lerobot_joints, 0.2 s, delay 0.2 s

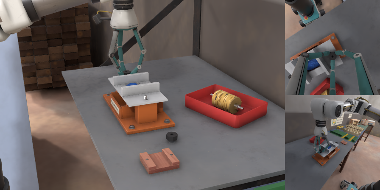R joints 112 8 -97 111 102 -81 64, 462 140 891, 0 0 -100, 80 61 0, 21, tips 0 -16 198, 15 8 199, -15 10 199. Torso joints 252. Camera 270 -1012 1297, 19 90 -38, 98 -21 -2
{"j1.pos": 112.3, "j2.pos": 8.1, "j3.pos": -96.6, "j4.pos": 111.5, "j5.pos": 102.0, "j6.pos": -80.6, "j7.pos": 64.2, "grip.pos": 12, "thumb_x.pos": 0.0, "thumb_y.pos": -16.3, "thumb_z.pos": 198.1, "index_x.pos": 14.6, "index_y.pos": 8.2, "index_z.pos": 199.1, "middle_x.pos": -15.1, "middle_y.pos": 9.5, "middle_z.pos": 199.0, "t1.pos": 251.5}

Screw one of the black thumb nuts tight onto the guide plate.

{"j1.pos": 114.2, "j2.pos": 8.0, "j3.pos": -98.4, "j4.pos": 111.4, "j5.pos": 103.4, "j6.pos": -78.5, "j7.pos": 93.1, "grip.pos": 22, "thumb_x.pos": 0.0, "thumb_y.pos": 14.8, "thumb_z.pos": 184.8, "index_x.pos": -29.3, "index_y.pos": -11.8, "index_z.pos": 176.1, "middle_x.pos": 25.5, "middle_y.pos": -16.8, "middle_z.pos": 175.3, "t1.pos": 252.0}
